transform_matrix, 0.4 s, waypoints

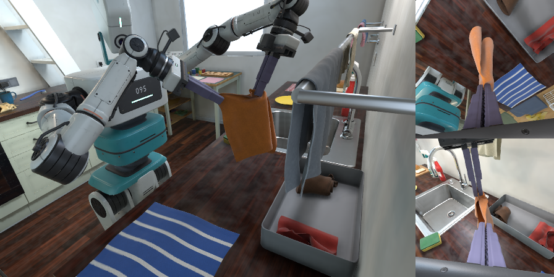R 461 13 1238, 55 61 -57, 62 -76 -21, 2. L 539 117 1239, -24 -34 -91, 81 -58 0, 3. Base. Camera 823 -566 1444, -52 73 -44, 83 55 -6
right matrix: 0.561 0.621 0.548 0.461 0.242 -0.755 0.609 0.013 0.792 -0.209 -0.574 1.238; gripper: 0.002
left matrix: 0.529 0.814 -0.242 0.539 0.737 -0.581 -0.344 0.117 -0.421 0.004 -0.907 1.239; gripper: 0.003
base: 0.000 0.000 0.000

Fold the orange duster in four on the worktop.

right matrix: 0.560 0.618 0.551 0.461 0.237 -0.757 0.609 0.012 0.794 -0.210 -0.570 1.238
left matrix: 0.530 0.813 -0.241 0.540 0.738 -0.582 -0.342 0.118 -0.418 0.004 -0.908 1.239; gripper: 0.004
